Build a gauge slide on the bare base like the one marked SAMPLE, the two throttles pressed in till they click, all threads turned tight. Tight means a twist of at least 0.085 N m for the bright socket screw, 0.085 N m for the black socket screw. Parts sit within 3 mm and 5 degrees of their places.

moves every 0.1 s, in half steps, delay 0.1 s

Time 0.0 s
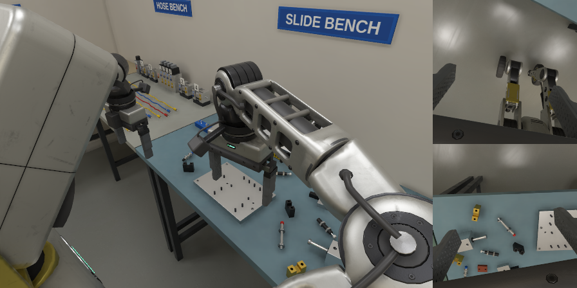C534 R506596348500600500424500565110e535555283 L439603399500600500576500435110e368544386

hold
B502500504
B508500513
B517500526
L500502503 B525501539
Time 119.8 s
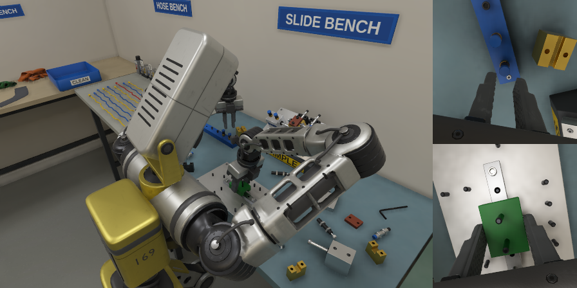C534 R510657416484597520577500563043e559577351 L505646497500600500599500517022e435604486

R498508499
R500510500e497498505
R500506500
hold
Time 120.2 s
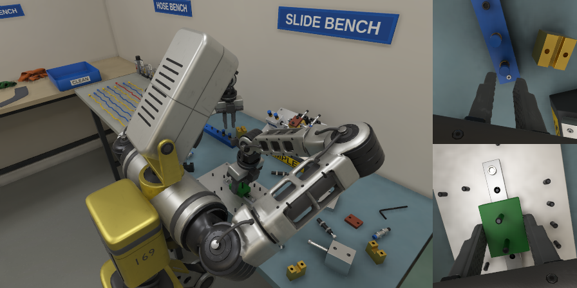C534 R510659416484597520578500563043e559577351 L505646497500600500599500517022e435604486

hold
hold
R500506500
R500510500
R500508500
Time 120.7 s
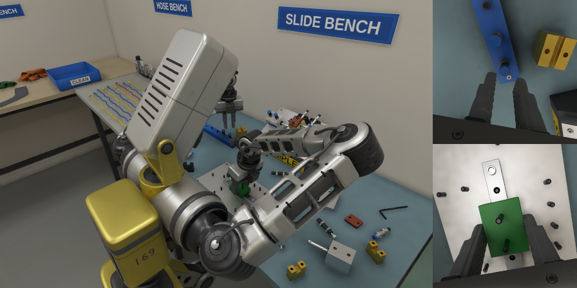C534 R510660416484597520578500563043e559577352 L505647497500600500599500517022e435604486

hold
hold
R500500500500500500524
hold
hold
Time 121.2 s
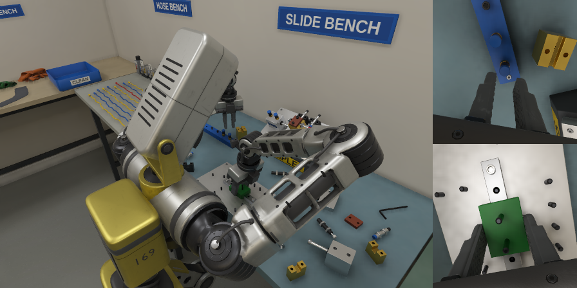C534 R510660416484597520578500563045e559578352 L505647497500600500599500517022e435604486

hold
R500496500
R500474500
R500450500500502500500
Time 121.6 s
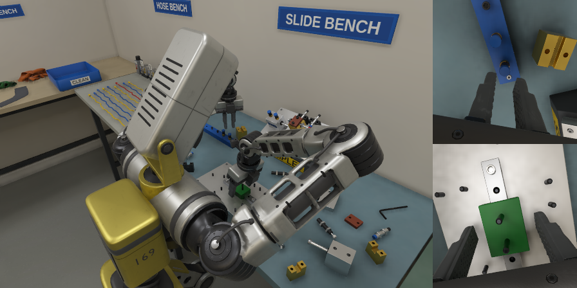C534 R510660416484597520578500563067e559577352 L505647497500600500599500517022e435604486

R503440500
R514442498498508499500
R549456490495526497500
R587472481491546496500
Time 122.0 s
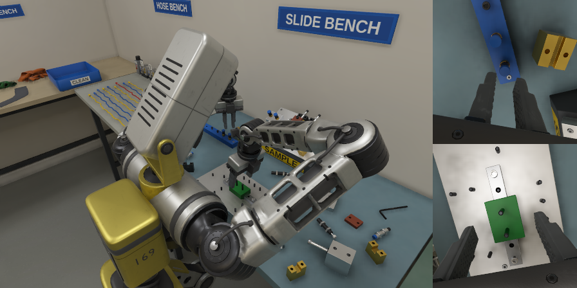C534 R511649415484597520579500561067e558574347 L505647497500600500599500517022e435604486

R616492475489560495500e505486445
R627504473486568495500e503490451
R629512471485570497500e506498460
R630518470485570497500
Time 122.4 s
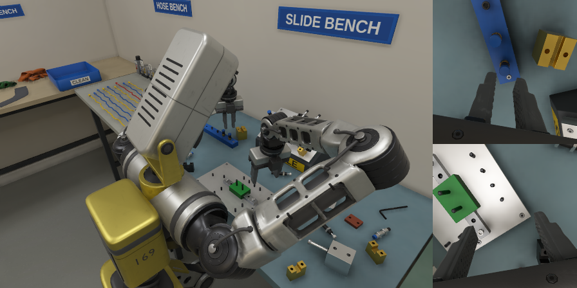C534 R533645411495598517597501525067e559571336 L505647497500600500599500517022e435604486

R630524470486570500500
R627528470486570500500e519528487
R621536471486568502500e529546491
R610542473488560503500e531556495
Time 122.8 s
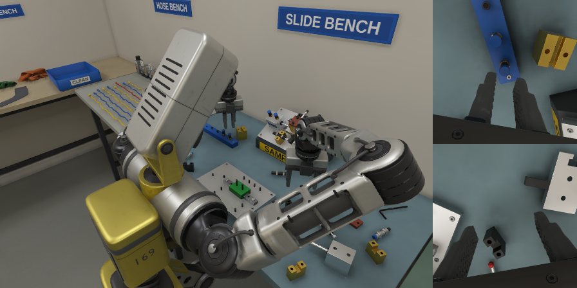C534 R560650404501600507596501473067e563575331 L505646497500600500599500517022e435604486

R578548480490542503500e523546502
R541544490494522501500
R514528498498508499500
hold
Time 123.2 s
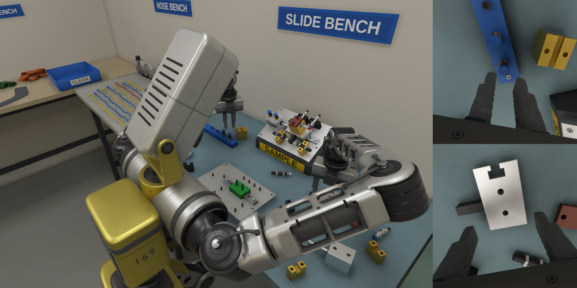C534 R577659400499600500583500444067e568584331 L505646497500600500599500517022e435604486

hold
hold
R499514502
R499528502500502500500e506518502
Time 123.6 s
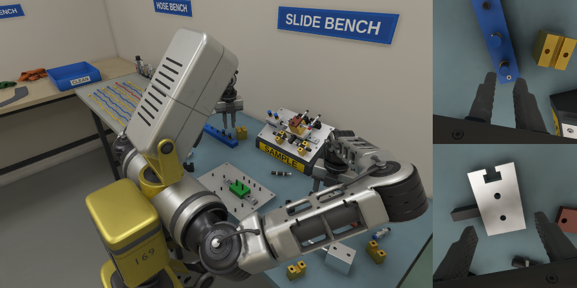C534 R578661400500600500582500443067e568585331 L505647497500600500599500517022e435604486

R497532500e510528500
R499524502e510526497
R500514500e504512501
Re501502498
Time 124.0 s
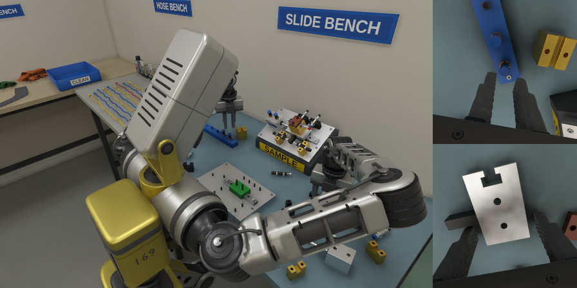C534 R577666400500600500582500443067e569589332 L505647497500600500599500517022e435604486

hold
hold
R500500500500500500460
R500500500500500500460
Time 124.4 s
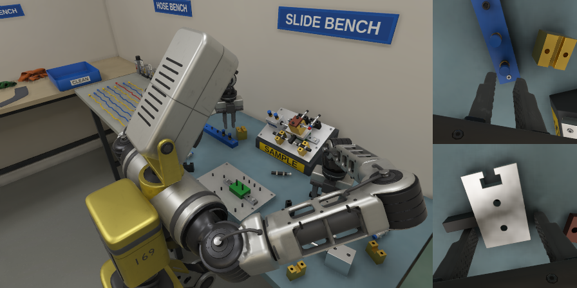C534 R577667400500600500582500443067e570590332 L505647497500600500599500517022e435604486

R500500500500500500460
R500500500500500500490
R499496502500500500490
R494476501500496500490
R483454503500490500500
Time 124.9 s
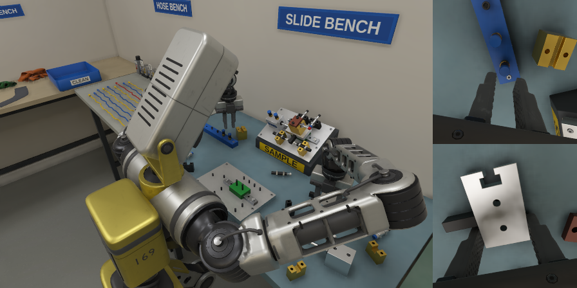C534 R577666400500600499582500443049e569589332 L505647497500600500599500517022e435604486

R451440510501472498500
R414438517502450501500
R390444520500436500500
R381454523500432500500
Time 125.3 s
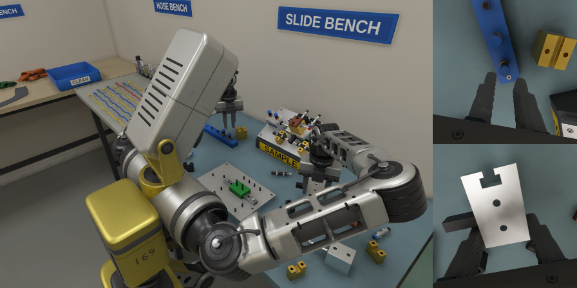C534 R565654402500600500594500466049e568584331 L505647497500600500599500517022e435604486

R376462522500430500500
R374466521499428502500e476472547
R373470523499426502500e473474555
R375474524500428503500e470480562
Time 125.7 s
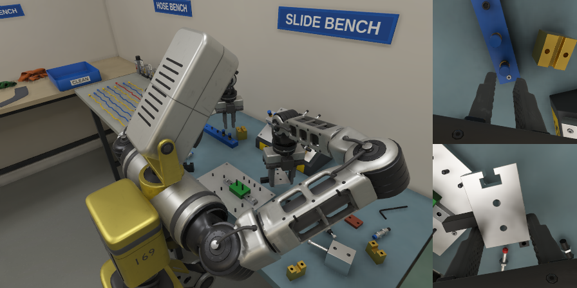C534 R538646407501600500598500518049e563578339 L505647497500600500599500517022e435604486

R382488521500432503500
R398504518502440501500
R435522512502462501500
R471530506502484501500
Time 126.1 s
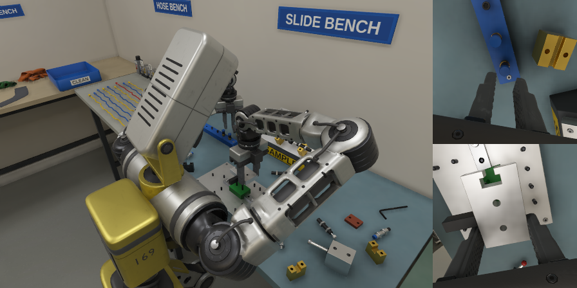C534 R515645411500600500579500561049e557576353 L505647497500600500599500517022e435604486

R492522501
R500508500500500500500
hold
hold
R500504500
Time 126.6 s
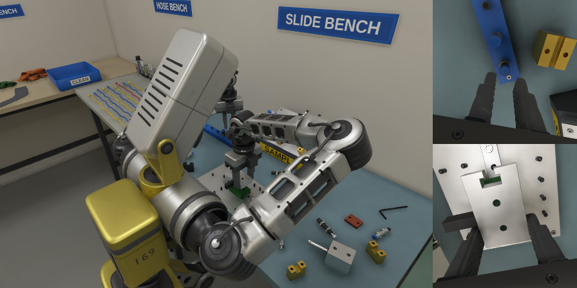C534 R513649412500600500577500563049e557577356 L505647497500600500599500517022e435604486

R499510502
R500516500
R500520500
R500522500
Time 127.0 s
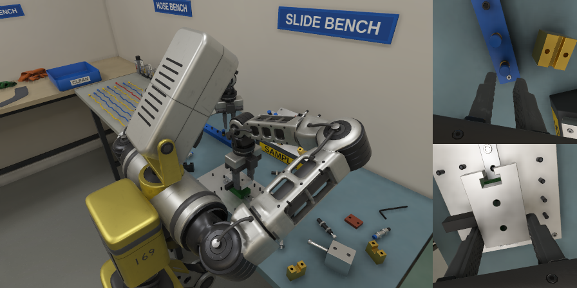C534 R513651412500600500577500563049e557578357 L505647497500600500599500517022e435604486

R500522500
R500520500
R500518500
R498512499
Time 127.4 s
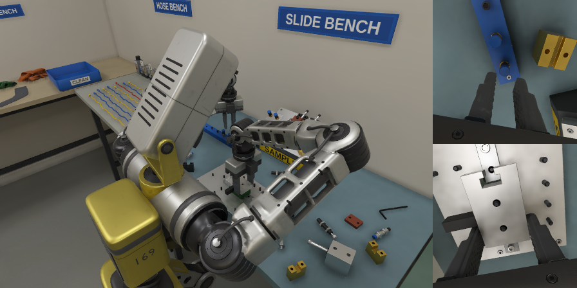C534 R513656412500600500577500563049e557580359 L505647497500600500599500517022e435604486

hold
hold
R500502500499500502514
hold
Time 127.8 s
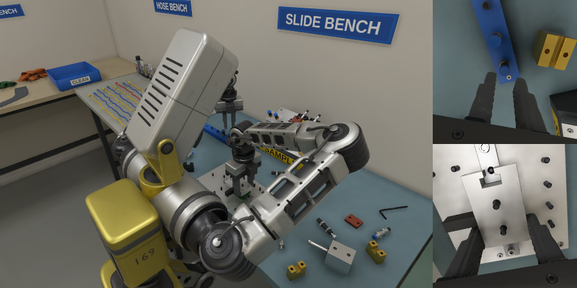C534 R513657412500600500577500563049e557581359 L505647497500600500599500517022e435604486

hold
hold
R500486500
R500462500
